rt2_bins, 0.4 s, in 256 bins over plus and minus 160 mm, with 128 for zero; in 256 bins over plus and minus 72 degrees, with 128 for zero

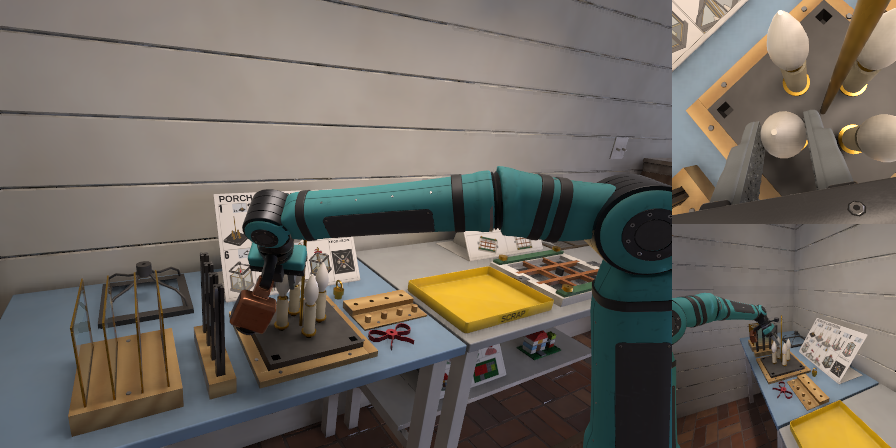R 716 270 152, 37 -41 -83, -74 -68 0, 31. Base. Camera 78 728 555, 69 -65 -31, -67 -74 7

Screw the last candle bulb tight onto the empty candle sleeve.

0 127 127 128 129 128 182 161 128 128 128
